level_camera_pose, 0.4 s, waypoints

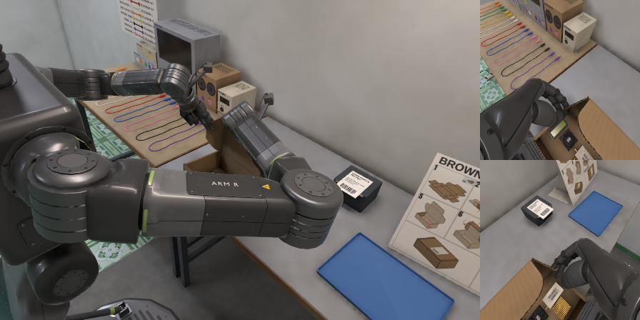R 107 568 714, -7 81 58, 84 35 -40, 0, tips 14 36 124, 24 48 124, 6 51 124, -10 43 56, -22 41 51. L -68 568 905, 57 81 -12, 32 -35 -88, 0, tips 15 -38 124, 27 -49 124, 6 -52 124, -11 -43 56, -22 -42 51. Base. Camera 1555, 3 61 79, 100 -6 0
R527642429493581558584535460000t500500500i500500500m500500500r500500500l500500500 L483642476557581488532465412000t500500500i500500500m500500500r500500500l500500500 B500500500

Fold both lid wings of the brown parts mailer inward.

R523643432509580560568539438000t507539479i494485492m498480488l501500501 L486643472560580502555461426000t506461478i492512493m498521487
